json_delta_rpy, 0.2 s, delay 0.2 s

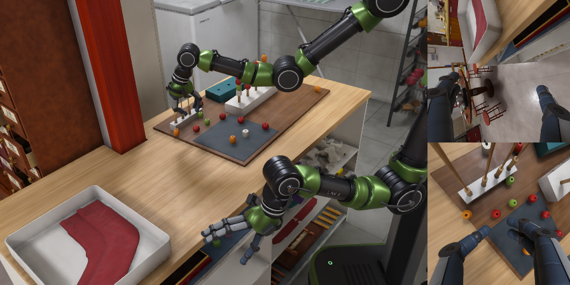R 714 -314 126, -20 -28 -94, -89 -35 29, 28, tips 0 -23 145, 12 22 147, -12 22 147. L 593 353 103, 78 20 -60, -58 -15 -80, 126, tips 0 75 145, 12 -74 147, -12 -74 147. Base. Camera 581 1011 861, 3 -83 -56, -100 0 -6

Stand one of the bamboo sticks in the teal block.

{"right": {"position": {"x": 24.2, "y": -12.9, "z": -6.5}, "rotation": {"roll": -1.3, "pitch": -1.9, "yaw": -4.4}}}
